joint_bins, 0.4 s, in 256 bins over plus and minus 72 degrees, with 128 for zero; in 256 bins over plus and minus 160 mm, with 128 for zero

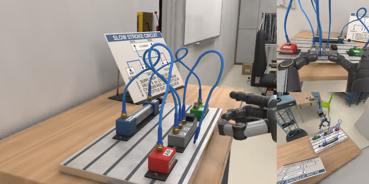R joints -41 70 17 100 67 -90 71, 671 410 86, 92 -34 -18, -33 -94 4, 28, tips 0 -27 158, 30 124 157, 0 24 160, -30 117 163. Torso joints 647. Base. Camera 782 1074 319, 14 -96 -24, -99 -14 0

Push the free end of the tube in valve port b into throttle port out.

126 136 126 115 132 121 128 47 128 128 128 128 128 128 128 128 128 128 127 129 128 128 128 128
